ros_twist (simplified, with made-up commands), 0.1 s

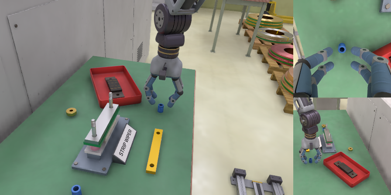R 620 -434 36, 1 0 -100, 100 -1 1, 38, tips 19 -27 147, 18 27 147, -18 27 147, -18 -27 147. Base. Camera 578 185 433, 12 -83 -54, -98 -19 6

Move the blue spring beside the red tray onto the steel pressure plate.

twist: {linear: {x: 0.000, y: 0.000, z: -0.035}, angular: {x: 0.00, y: 0.00, z: 0.00}}
gripper: {position: 0.029}
thumb: {thumb_x: 0.000, thumb_y: 0.028, thumb_z: -0.010}
index: {index_x: 0.000, index_y: -0.036, index_z: -0.015}
middle: {middle_x: 0.000, middle_y: -0.045, middle_z: -0.010}
ring: {ring_x: 0.000, ring_y: 0.045, ring_z: -0.010}
cmd_vel: {linear: {x: 0.000, y: 0.000}, angular: {z: 0.00}}
